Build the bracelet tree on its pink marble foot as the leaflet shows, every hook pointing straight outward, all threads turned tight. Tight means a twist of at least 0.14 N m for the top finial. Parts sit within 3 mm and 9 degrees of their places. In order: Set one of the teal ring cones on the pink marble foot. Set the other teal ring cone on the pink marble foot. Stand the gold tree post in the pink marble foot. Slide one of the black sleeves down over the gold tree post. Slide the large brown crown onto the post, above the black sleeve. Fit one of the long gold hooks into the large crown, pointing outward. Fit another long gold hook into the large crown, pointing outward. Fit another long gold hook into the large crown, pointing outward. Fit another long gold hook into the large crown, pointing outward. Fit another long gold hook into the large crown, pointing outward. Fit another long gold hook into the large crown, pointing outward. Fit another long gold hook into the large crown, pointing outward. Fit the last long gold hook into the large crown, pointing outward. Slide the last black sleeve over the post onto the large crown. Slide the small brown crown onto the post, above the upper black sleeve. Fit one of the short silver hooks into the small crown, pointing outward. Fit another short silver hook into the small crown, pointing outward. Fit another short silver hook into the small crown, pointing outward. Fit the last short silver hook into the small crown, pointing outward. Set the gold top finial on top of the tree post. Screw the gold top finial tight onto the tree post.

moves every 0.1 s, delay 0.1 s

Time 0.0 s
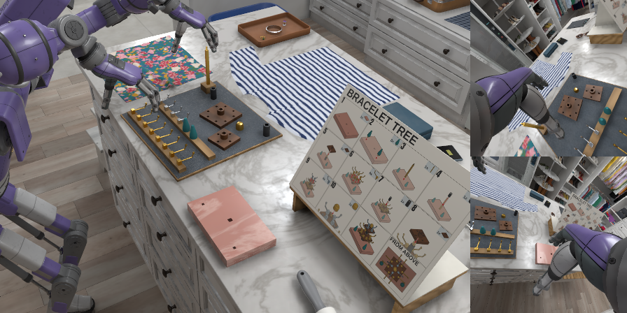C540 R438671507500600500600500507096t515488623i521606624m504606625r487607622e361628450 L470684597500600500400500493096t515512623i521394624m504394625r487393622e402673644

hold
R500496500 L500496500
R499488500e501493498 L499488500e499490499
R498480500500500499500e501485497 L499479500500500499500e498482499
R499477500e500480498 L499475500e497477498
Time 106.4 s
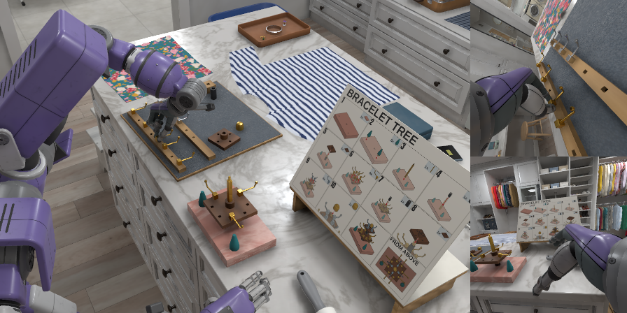C540 R498714405509564576588459524096t515488623i521606624m504606625r487607622e409710327 L441738563464591477554500416000t515464624i516442625m506456570r490460562e405666567

L512472492500514500500m500500497r500500497
L521468484500524500500
L527469477500530499500m500500497r500499498e516478490
L528474472500533499500
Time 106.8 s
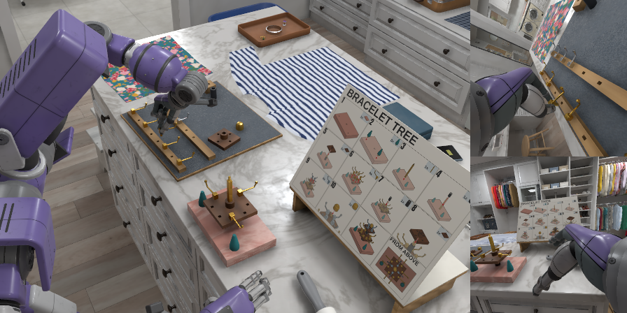C540 R498714405509564576588459524096t515488623i521606624m504606625r487607622e409710327 L448726558460591487530500405000t515464624i516442625m506456567r490460558e408659564

L526478470500535499500m500500497r500499499
L524482470500535499500
L523484470500535499500m500499498r500499499
L521485470500535499500e508486491
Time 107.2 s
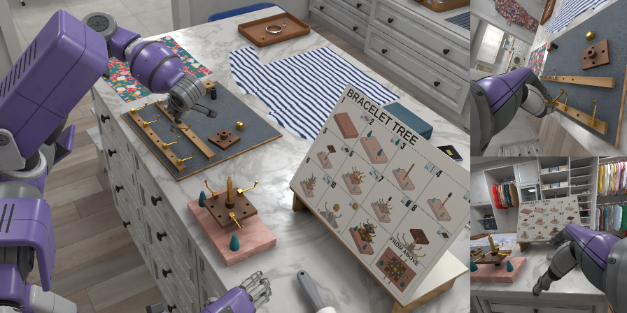C540 R498714405509564576588459524096t515488623i521606624m504606625r487607622e409710327 L459717546461591509478501402000t515464624i516442625m507456564r490459557e414653560

L519487470499535499500e503485493
L517488470499535499500r500499499e501494497
L516489470499534499500e500502501
L516490470499534499500
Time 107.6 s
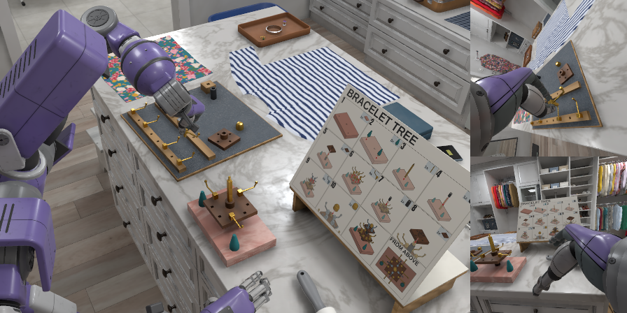C540 R498714405509564576588459524096t515488623i521606624m504606625r487607622e409710327 L467711534471592528431501427000t515464624i516442625m507455563r490457556e416650558

L515490470498534499500e497504503
L514491470498535499500e495509506
L513492469498536500500e495506504
L512493469498535500500
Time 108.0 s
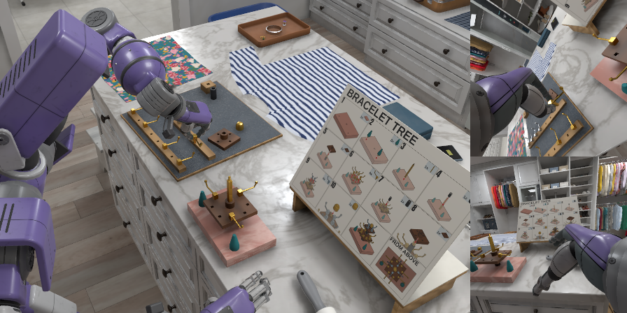C540 R498714405509564576588459524096t515488623i521606624m504606625r487607622e409710327 L474707520490592537404501471000t515464624i516442625m507455563r490457556e415651559

L512492467498535500500
L512493466498535500500
L511495465498535500500e499502501
L510496464498534500500e501500500
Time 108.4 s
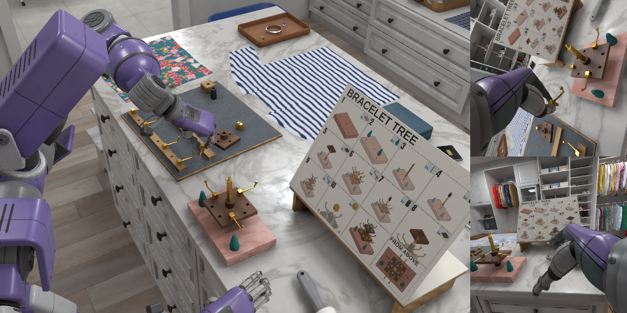C540 R498714405509564576588459524096t515488623i521606624m504606625r487607622e409710327 L480704506509593536403500524000t515464624i516442625m507455563r490457556e414652560

L510497462498534500500e506500497
L509501458498535501500e511501496
L506510456498535501500e517504493
L503519458498532501500e520508492
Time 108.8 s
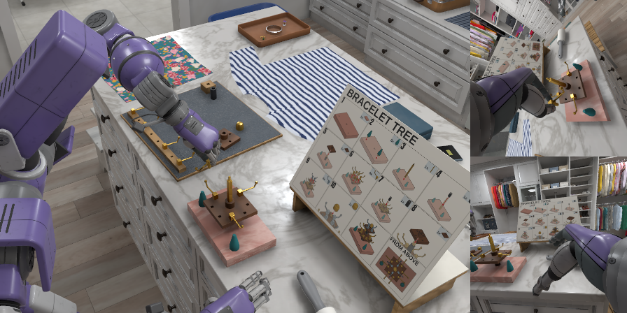C540 R498714405509564576588459524096t515488623i521606624m504606625r487607622e409710327 L484703487525593526429500570000t515464624i516442625m507455563r490457556e419652557

L501531473498521501500e517515495
L500539490499509500500e511518499
L499532499499502500500
L499521501
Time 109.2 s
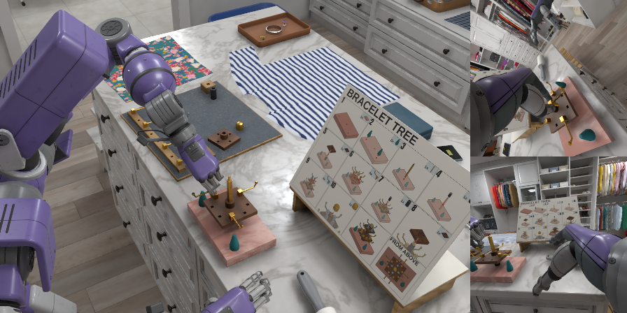C540 R498714405509564576588459524096t515488623i521606624m504606625r487607622e409710327 L485717477531594517450500587000t515464624i516442625m507455563r490457556e425658556

hold
L500503500
hold
hold
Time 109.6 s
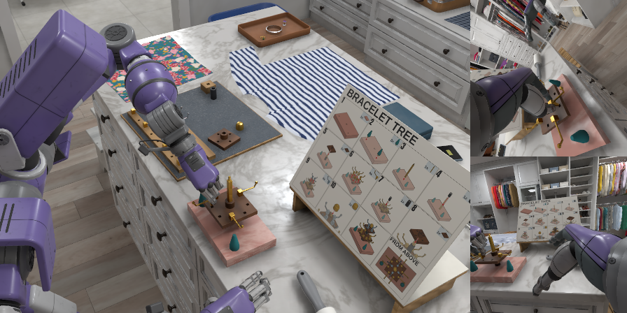C540 R498714405509564576588459524096t515488623i521606624m504606625r487607622e409710327 L485720477530594517449501586000t515464624i516442625m507455563r490457556e425660556

hold
L500501501499500500500
L501502502497500500500
L501504503497500500500
L501504501
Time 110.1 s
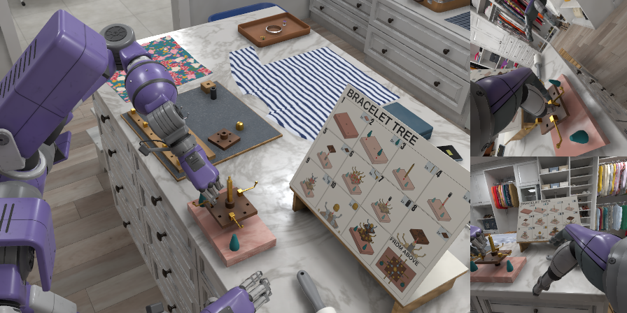C540 R498714405509564577588459524096t515488623i521606624m504606625r487607622e409710327 L485721478530594514449503586000t515464624i516442625m507455563r490457556e424661557

L501503500
L500503500
L500504500
L500504500
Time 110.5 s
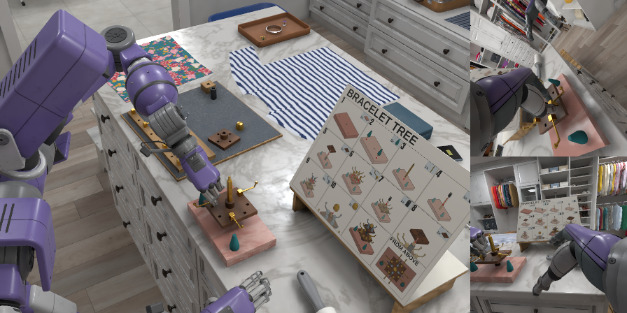C540 R498714405509564577588459524096t515488623i521606624m504606625r487607622e409710327 L485723478530594514449504586000t515464624i516442625m507455563r490457556e424662557

L500504499
L500504499t502489497
L500504500
L500502500500499500500
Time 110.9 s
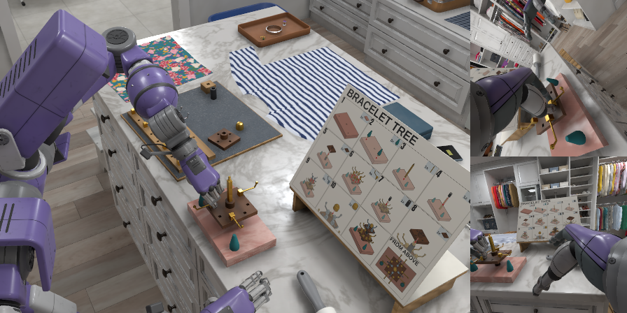C540 R498714405509564576588459524096t515488623i521606624m504606625r487607622e409710327 L485724478530594514449504586000t516464624i516442625m507455563r490457556e425663557

hold
hold
hold
Lt501494498i501505498
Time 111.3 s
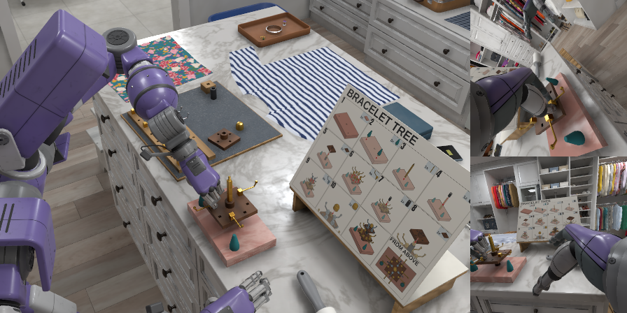C540 R498714405509564576588459524096t515488623i521606624m504606625r487607622e409710327 L485725478530594514449504586001t516464624i516442625m507455563r490457556e425663557

Lt500499500i500501500
Lt500501500i500499500
Lt500502500i500499500
Lt500502500i500498500
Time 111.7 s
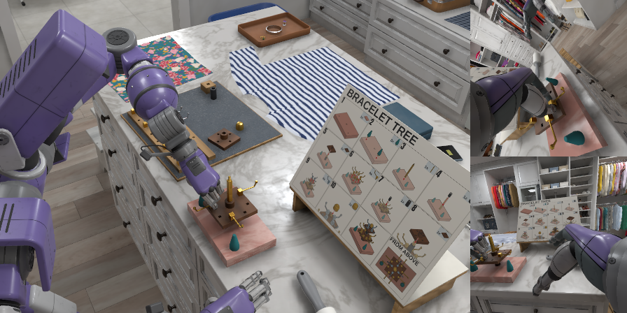C540 R498714405509564576588459524096t515488623i521606624m504606625r487607622e409710327 L485725478530594514449504586003t516466624i516440625m507455563r490457556e425663557

Lt500503500i499497500
Lt500504500i499496500
Lm500501505r500502504
Lm500501504r500501505
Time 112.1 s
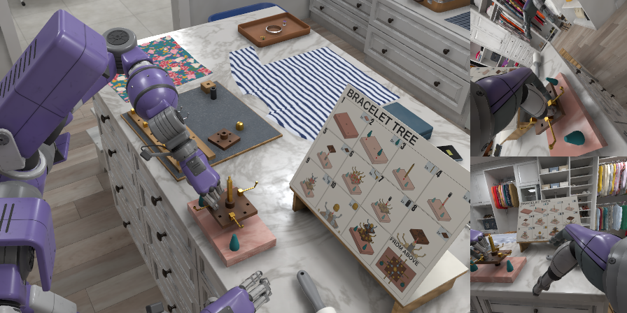C540 R498714405509564576588459524096t515488623i521606624m504606625r487607622e409710327 L485725478530594514449504586009t515470624i515436625m507456564r490458557e425663557

Lt500501500m500501508r500501506
L500499500r500501506
L500498500m500499504r500501505
L500493500m500500502
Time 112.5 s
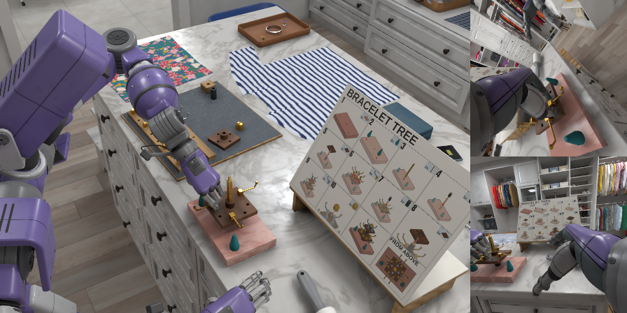C540 R498714405509564576588459524096t515488623i521606624m504606625r487607622e409710327 L485724478530594514449504586010t515471624i515436625m507457572r490459565e425663557

L500486500m500500502
L500473501
L500458501m500500502e491477499
L494455513499500502500
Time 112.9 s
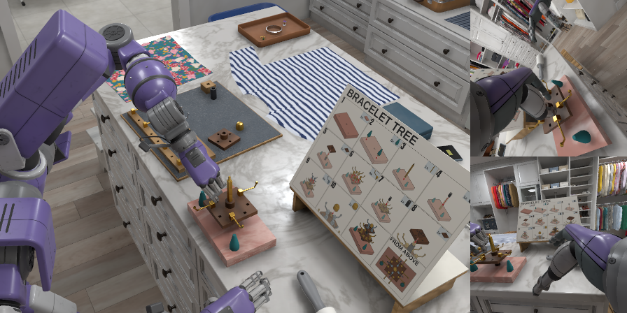C540 R498714405509564577588459524096t515488623i521606624m504606625r487607622e409710327 L485713478530594514449504586009t515471624i515436625m507457574r490459566e422657557

L485464533498499504500
L478479550497499505500
L475491557497500505500
L474500558497500506500
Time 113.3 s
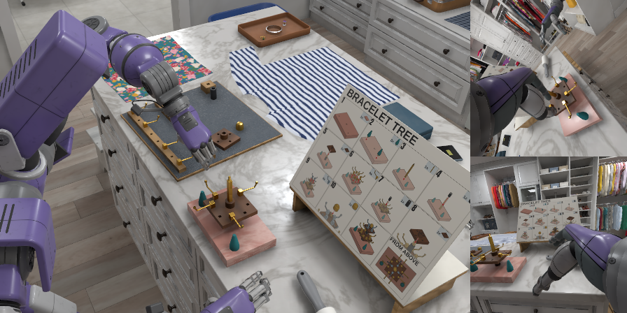C540 R498714405509564577588459524096t515488623i521606624m504606625r487607622e409710327 L477702497525596510448504585009t515471624i515436625m507457574r490459566e402661566

L475505557497499507500
L475507558497499508500
L474510559497499508500
L474512558497499508500
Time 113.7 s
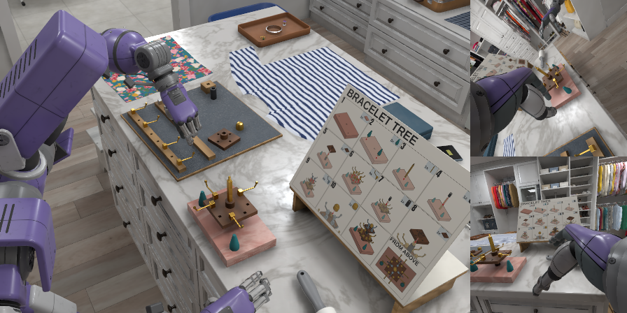C540 R498714405509564577588459524096t515488623i521606624m504606625r487607622e409710327 L465705522515599505447504585009t515471624i515436625m507457574r490459566e382673571

L474513557497499509500
L473514557497499509500
L473516556497499508500e481513497
L473518557497499508500e485511497
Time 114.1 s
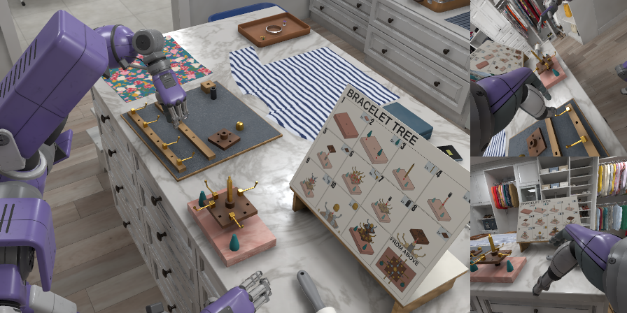C540 R498714405509564577588459524096t515488623i521606624m504606625r487607622e410710327 L454710546503600499446502584010t515471624i515436625m507457574r490459566e371679570

L473519556497500508500e491508497
L472521555497500508500e494504498
L471525555497499508500e497502499
L472527550498499507500e499501499
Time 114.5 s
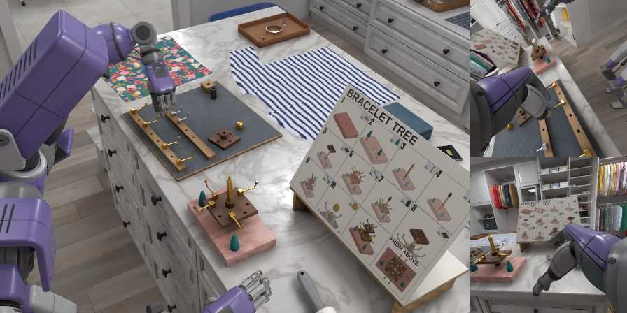C540 R498714405509564577588459524096t515488623i521606624m504606625r487607622e409710327 L442719569494600493445502584010t515471624i515436625m507457574r490459566e367682569

L472530544499500506500
L477528531500500505500
L484523517
L491515506500500502500
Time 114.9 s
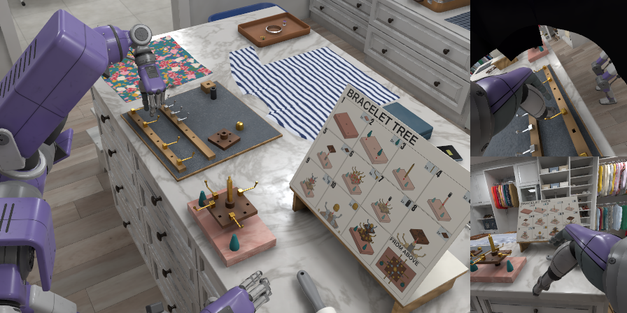C540 R498714405509564576588459524096t515488623i521606624m504606625r487607622e409710327 L432730583488599491445501583010t515471624i515436625m507457574r490459566e368682569

hold
hold
hold
hold
hold
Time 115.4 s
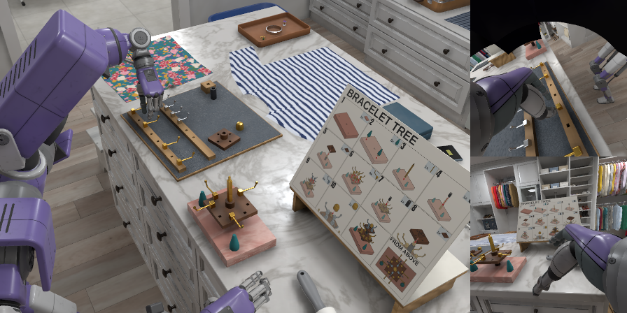C540 R498714405509564576588459524096t515488623i521606624m504606625r487607622e409710327 L431731583487599491445500583010t515471624i515436625m507457574r490459566e368682569

L498505499
L496510498501500500500
L495514497
L495515496
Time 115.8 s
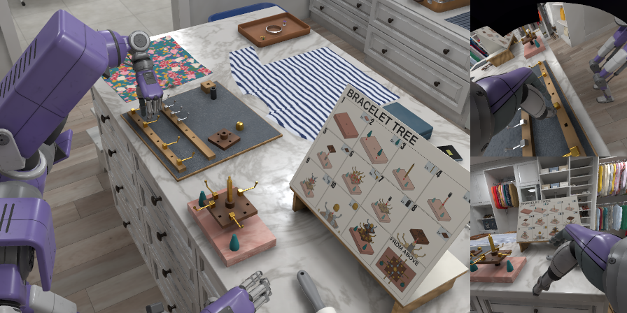C540 R498714405509564576588459524096t515488623i521606624m504606625r487607622e409710327 L430735582487599492445500583010t515471624i515436625m507457574r490459566e366683569

L495512497
L496508498
L498505499
hold
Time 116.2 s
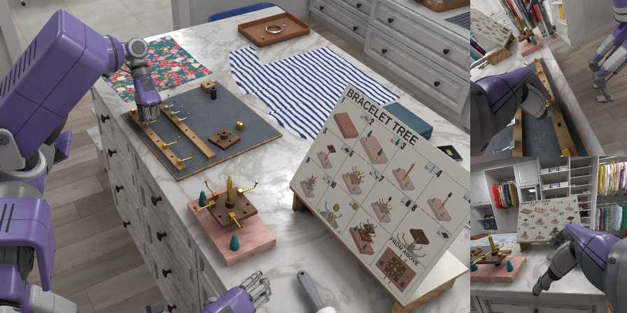C540 R498714405509564576588459524096t515488623i521606624m504606625r487607622e409710327 L428739581487599492445500583010t515471624i515436625m507457574r490459566e364683568

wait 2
Lt500495500i500505500
hold
Lt500495500i501505500
Lt500495500i501505500
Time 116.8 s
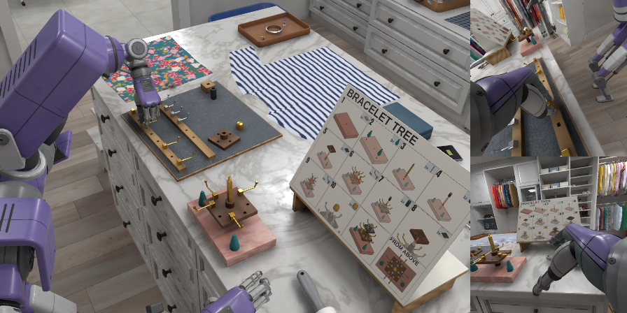C540 R498714405509564576588459524096t515488623i521606624m504606625r487607622e409710327 L428739581487599492445500583003t515467624i515440626m507457574r490459566e364683568

Lt499495500i500502500
Lt500498499i500503499
Lt500494497i501508497m500500498r500500499
Lt501490496i502512496m500500497r500500497
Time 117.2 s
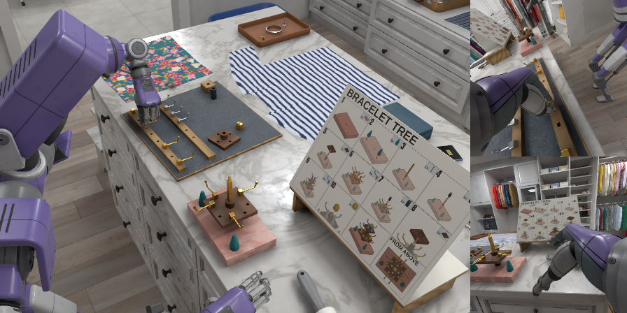C540 R498714405509564576588459524096t515488623i521606624m504606625r487607622e409710327 L428739581487599492445500583001t515465625i516441626m507457574r490459566e364683568

L501495500500499500500t501489496m500500497
L502485500500498500500i502511496m500500497r500500497
L509476496500496500500m500500497r500500497
L522470488500491500500t501490497m500500497
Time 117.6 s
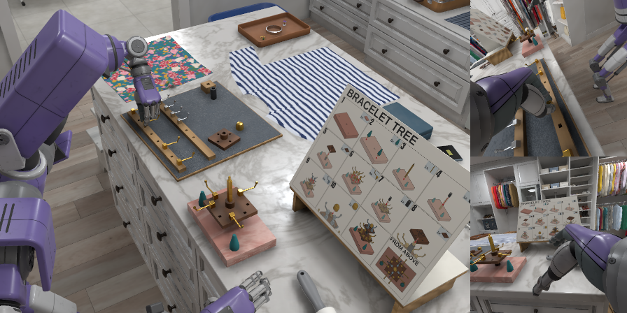C540 R498714405509564576588459524096t515488623i521606624m504606625r487607622e409710327 L429735581487599491443500582000t515464624i516442625m507457570r490459562e364683568

L534469478501486500500m500500497r500500497
L541473470501482499500e505500501
L545476463501479499500m500500497r500499497e506500501
L544480460501477499500
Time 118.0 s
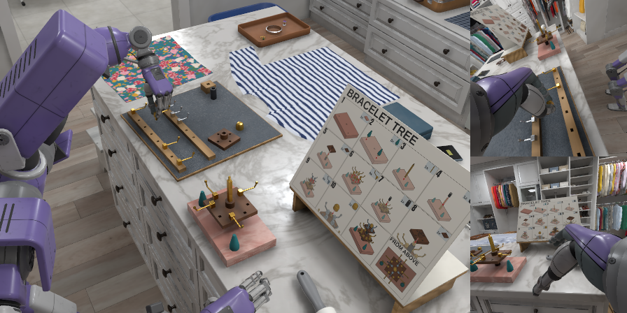C540 R498714405509564576588459524096t515488623i521606624m504606625r487607622e409710327 L445722570490599490426499567000t515464624i516442625m507456567r490459558e366682569

L544483456501475498500m500500497
L542486454500474498500r500499499
L540488452500474499500
L540490449501473499500m500499499r499499499
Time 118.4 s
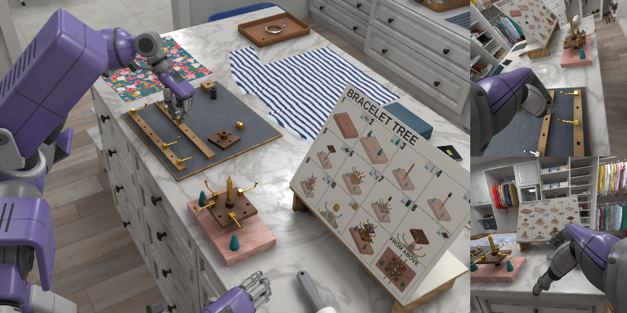C540 R498714405509564576588459524096t515488623i521606624m504606625r487607622e409710327 L463715551495599489407499536000t515464624i516442625m507456564r490458556e373678570

L538492448502473499500
L536494447501473499500
L535495445501473499500e558473494
L533497444501475499500e565469487
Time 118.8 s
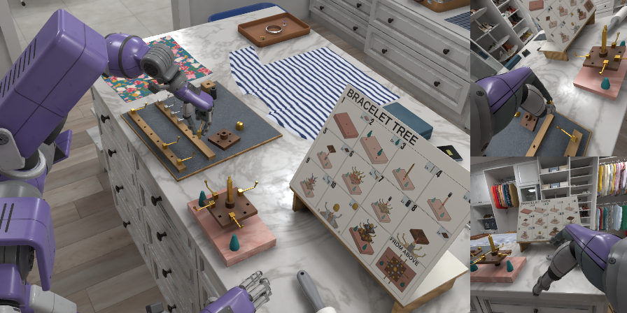C540 R498714405509564576588459524096t515488623i521606624m504606625r487607622e409710327 L479712528499599490400499497001t515464624i516442625m507455563r489457556e393669569

L531499443501476499500e572468476
L528504442501477499500
L523509445501479499500
L516516450500483500500
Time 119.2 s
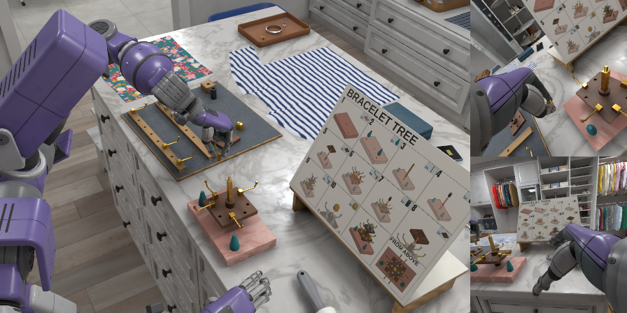C540 R498714405509564576588459524096t515488623i521606624m504606625r487607622e409710327 L492712503503600493407500463001t515464624i516442625m507455563r489457556e424658556

L510519462500488500500e542497467
L504518480500494500500
L500512494500497500500
L499505500
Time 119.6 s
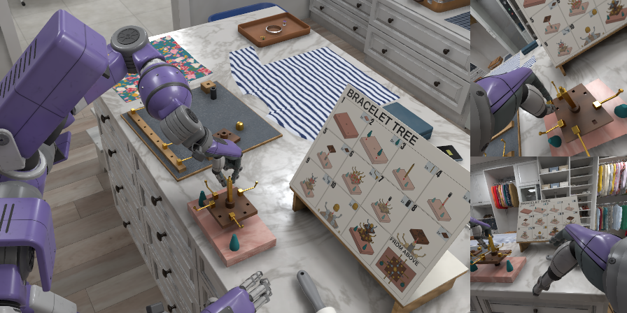C540 R498714405509564576588459524096t515488623i521606624m504606625r487607622e409710327 L495720490504600494414500449001t515464624i516442625m507455563r489457556e436658546

hold
L500500500t502489497
hold
hold
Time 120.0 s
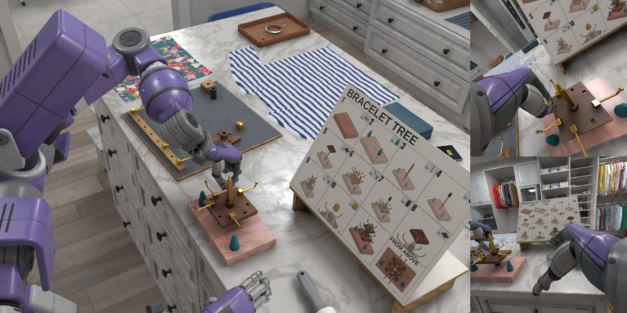C540 R498714405509564576588459524096t515488623i521606624m504606625r487607622e409710327 L495721490504600494414500449001t515464624i516442625m507455563r489457556e436658546

hold
L501502499499499501500
L502504498499498502500
L501504499500498501500
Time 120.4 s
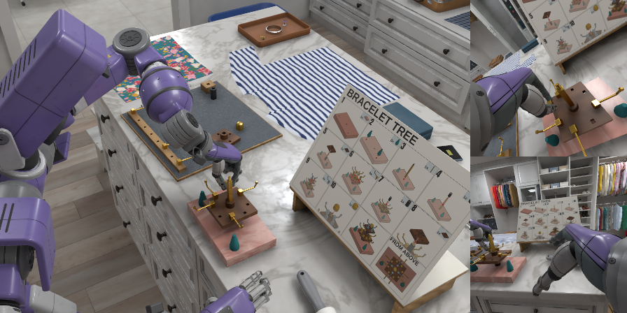C540 R498714405509564576588459524096t515488623i521606624m504606625r487607622e409710327 L495721490503600493415499448000t516464624i516442625m507455563r489457556e437659545

L500503500
L500503500
L500503500
L500504500
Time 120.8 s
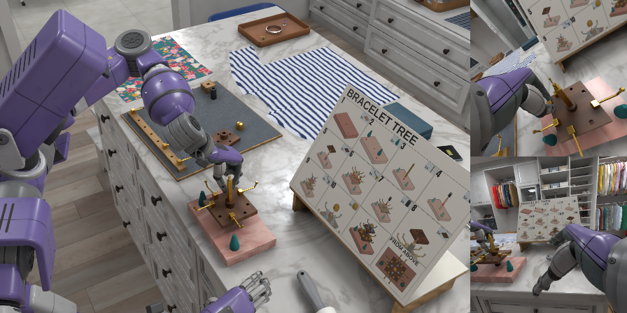C540 R498714405509564576588459524096t515488623i521606624m504606625r487607622e409710327 L496723490503600493415499447000t516464624i516442625m507455563r489457556e437659545

L500505500
L500505499
L500504499
L500502500
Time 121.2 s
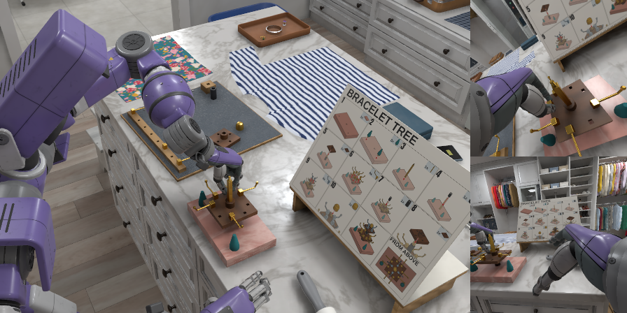C540 R498714405509564576588459524096t515488623i521606624m504606625r487607622e409710327 L496725490502600493415499447000t516464624i516442625m507455563r489457556e438660545

hold
hold
Lt501492498i501508498
Lt500497499i500503499
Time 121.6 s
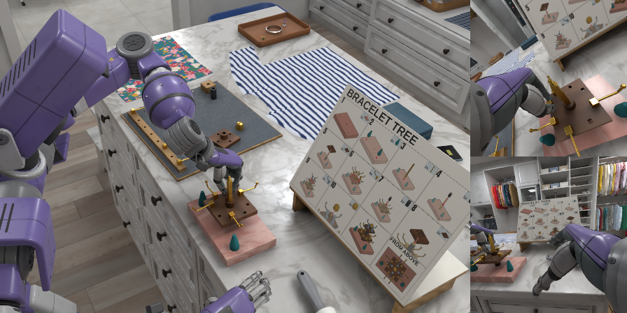C540 R498714405509564576588459524096t515488623i521606624m504606625r487607622e409710327 L496725490503600493415499447001t516464624i516442625m507455563r489457556e438660545

Lt500501500i500499500
Lt500501500
Lt500502500i500498500
Lt501502500i500498500
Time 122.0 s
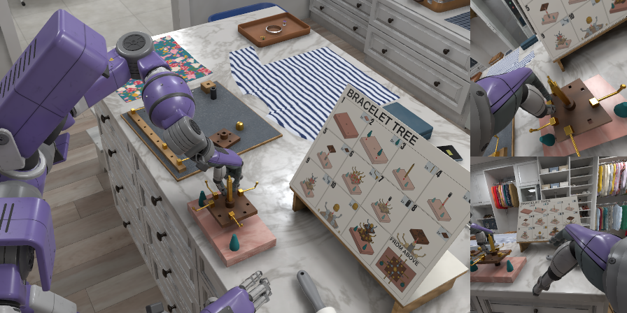C540 R498714405509564576588459524096t515488623i521606624m504606625r487607622e409710327 L496725490503600493415499447003t515466624i516440626m507455563r489457556e438660545

Lt500504500i499496500m500500502r500501502
Lt500504500m500501505r500501505
Lm500501504r501502506
Li500499500m500502505r501502506
